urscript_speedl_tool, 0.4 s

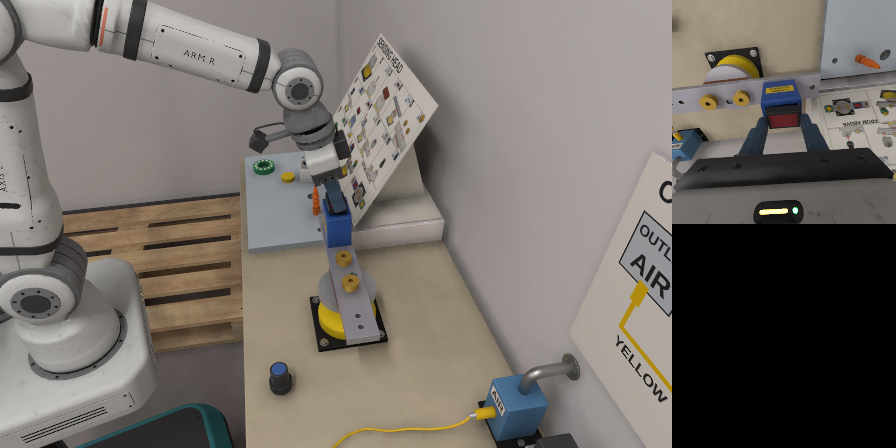R -7 476 672, 24 96 10, -17 -6 98, 45. Camera 673, -1 63 78, 100 2 0

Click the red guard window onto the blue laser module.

speedl(in_tool([-0.004, -0.007, 0.006, 0.00, 0.00, 0.00]), a=5)
rq_move(175)
